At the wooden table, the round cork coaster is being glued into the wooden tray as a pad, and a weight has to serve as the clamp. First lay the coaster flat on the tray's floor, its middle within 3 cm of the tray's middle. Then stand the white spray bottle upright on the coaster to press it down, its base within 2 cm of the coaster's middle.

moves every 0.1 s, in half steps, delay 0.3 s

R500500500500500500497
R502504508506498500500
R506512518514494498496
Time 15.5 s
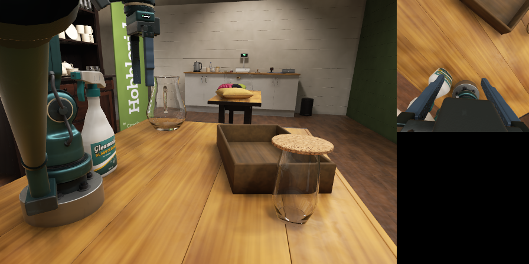C515 R467511390500600500551500414080

R512522534524488494500
R521530548534484490496
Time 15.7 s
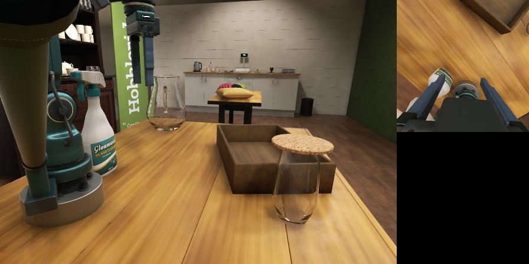C515 R467511390500600500551500414077

R527532560540482487500
R533530566544482483496
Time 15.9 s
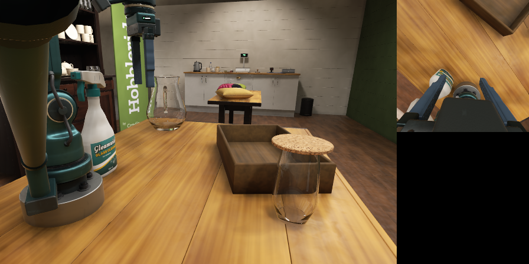C515 R467512391500600504553503415073

R541528567546482479500
R547524565546486475496
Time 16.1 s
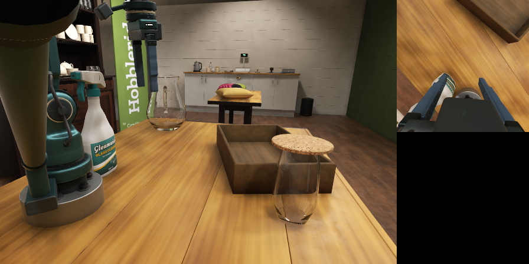C515 R470515396503599516558511419069

R555522563544488469500
R563518559542494465497
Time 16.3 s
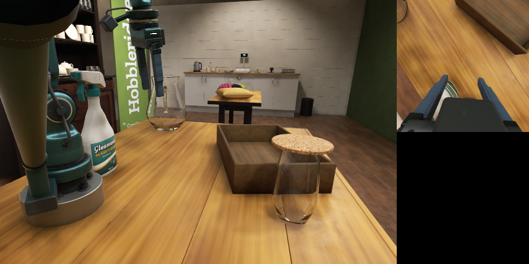C515 R472517402507596528562518424065

R571516553537498461500
R581514543533502460496
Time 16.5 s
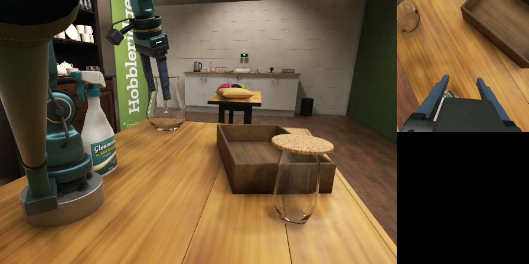C515 R475519406510592537565522428061

R588512531527506456500
R594512517521512454496
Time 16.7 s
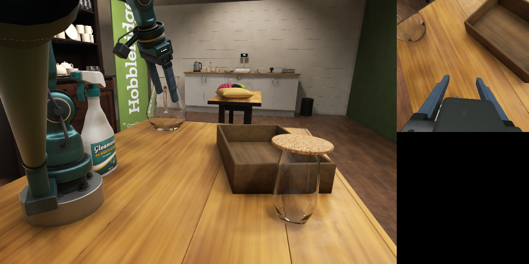C515 R481520412520585549570523432058

R598514501513516452500
R600518485505520452496
